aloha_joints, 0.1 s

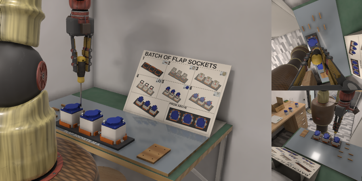R joints -32 18 26 81 0 55 139, 556 330 253, 0 -1 -100, 96 -28 0, 31. Torso joints 280. Camera -309 -507 559, 79 53 -31, 57 -82 5
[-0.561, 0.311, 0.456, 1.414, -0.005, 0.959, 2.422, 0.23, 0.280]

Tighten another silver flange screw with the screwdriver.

[-0.560, 0.309, 0.457, 1.416, -0.002, 0.956, 2.427, 0.16, 0.280]
